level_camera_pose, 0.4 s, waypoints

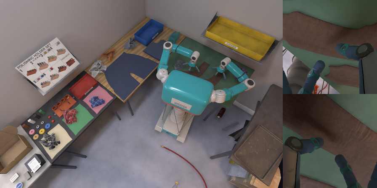R 731 1498 974, 0 100 0, -83 0 -55, 28, tips 0 -21 123, 96 0 109, 0 21 123, -95 0 110. L 435 1457 1033, 0 100 1, 55 0 84, 27, tips 0 20 123, 96 0 109, 0 -20 123, -96 0 109. Base. Camera 2350, -7 89 45, 100 8 0
R683875493500600500417500445028t500500500i500500500m500500500r500500500 L609864508500600501555500584027t500500500i500500500m500500500r500500500 B500500500

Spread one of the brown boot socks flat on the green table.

R690875498501600500422500438028m500501500r498500498 L615867495500600501587500550027
